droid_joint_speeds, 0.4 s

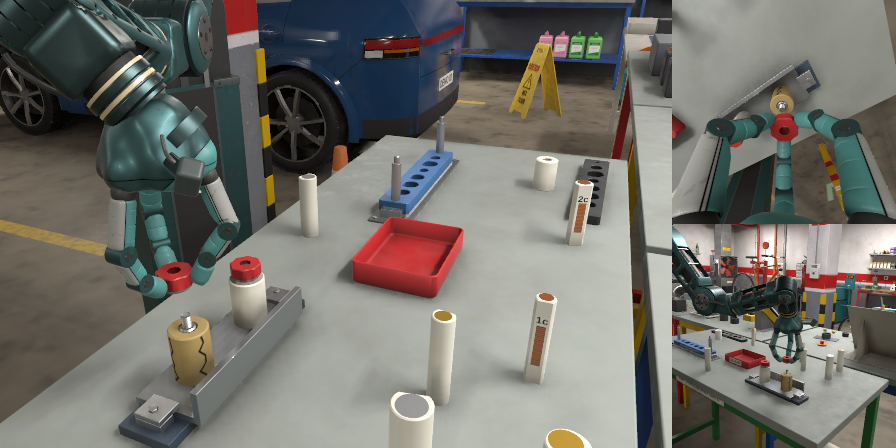R joints 46 33 76 42 -109 97, 453 -288 992, 0 0 -100, -63 -78 0, 28, tips 0 -22 152, 20 11 152, -20 11 152. Torso joints 803. Base. Camera 894 -466 1246, -69 59 -42, 66 75 -2

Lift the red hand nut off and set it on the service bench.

[0.08, -0.18, 0.32, -0.08, 0.27, 0.55, 0.91, 0.000, 0.000, 0.000, 0.000, 0.000, 0.000, 0.000, 0.000, 0.000, 0.000, 0.000, 0.000, 0.000]
